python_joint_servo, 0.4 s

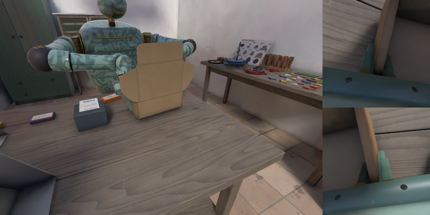R joints 104 29 -97 110 89 -98 117, 570 -94 41, 43 -3 -90, -4 -100 1, 9. L joints 101 38 -93 113 86 -94 104, 577 136 41, 43 -2 -90, -5 -100 0, 9. Torso joints 170. Base. Camera 1139 -308 365, -73 48 -48, 55 83 -1
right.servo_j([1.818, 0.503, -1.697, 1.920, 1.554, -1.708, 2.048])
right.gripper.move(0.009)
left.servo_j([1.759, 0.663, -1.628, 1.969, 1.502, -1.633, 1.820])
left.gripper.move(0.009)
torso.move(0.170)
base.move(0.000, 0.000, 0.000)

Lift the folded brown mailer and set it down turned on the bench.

right.servo_j([1.782, 0.497, -1.709, 1.905, 1.504, -1.687, 2.042])
right.gripper.move(0.000)
left.servo_j([1.724, 0.659, -1.638, 1.958, 1.453, -1.610, 1.817])
left.gripper.move(0.000)
